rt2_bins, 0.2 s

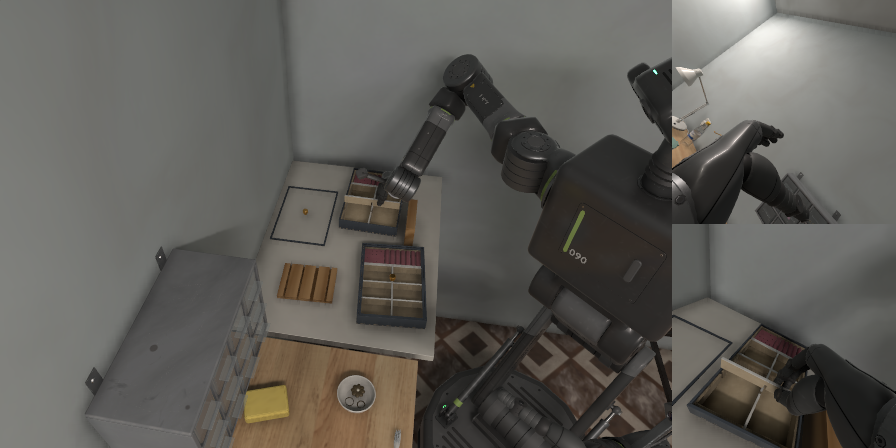R 59 -593 79, 9 -24 -97, -76 -65 9, 0, tips 15 40 124, 23 54 125, 7 54 125, -10 43 56, -22 42 51. L 509 95 480, 37 -92 15, -84 -40 -36, 96, tips 15 12 123, 21 -106 124, 4 -106 125, -13 -107 122, -28 -104 102. Camera 807 170 1075, -42 -55 -72, -79 61 0

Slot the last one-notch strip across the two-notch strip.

0 126 127 122 129 129 125 255 128 128 128 128 128 128 128 128 128 128 128 128 128 128 128 128 128 128 128 128 128 0 128 128 128 128 128 128 128 128 128 128 128 128 128 128 128
